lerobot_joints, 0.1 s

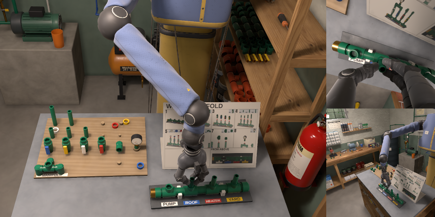R joints 85 7 -112 64 -64 8 33, 887 52 930, -2 7 -100, -44 90 7, 7, tips 0 -15 175, 15 13 177, -15 15 177. Torso joints 913. Base. Camera 1747 -44 2092, -73 -3 -68, -8 100 5
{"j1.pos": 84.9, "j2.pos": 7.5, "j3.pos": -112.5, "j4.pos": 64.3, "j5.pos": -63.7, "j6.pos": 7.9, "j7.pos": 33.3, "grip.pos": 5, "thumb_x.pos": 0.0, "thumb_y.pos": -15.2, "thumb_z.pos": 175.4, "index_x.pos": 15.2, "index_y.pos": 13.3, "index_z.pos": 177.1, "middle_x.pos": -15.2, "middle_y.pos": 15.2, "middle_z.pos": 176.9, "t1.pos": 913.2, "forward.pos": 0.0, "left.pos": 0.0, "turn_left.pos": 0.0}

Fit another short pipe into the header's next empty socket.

{"j1.pos": 85.0, "j2.pos": 7.5, "j3.pos": -112.4, "j4.pos": 64.4, "j5.pos": -63.8, "j6.pos": 7.9, "j7.pos": 33.4, "grip.pos": 6, "thumb_x.pos": 0.0, "thumb_y.pos": -16.7, "thumb_z.pos": 175.4, "index_x.pos": 15.2, "index_y.pos": 14.8, "index_z.pos": 177.1, "middle_x.pos": -15.2, "middle_y.pos": 16.8, "middle_z.pos": 176.9, "t1.pos": 913.1, "forward.pos": 0.0, "left.pos": 0.0, "turn_left.pos": 0.0}
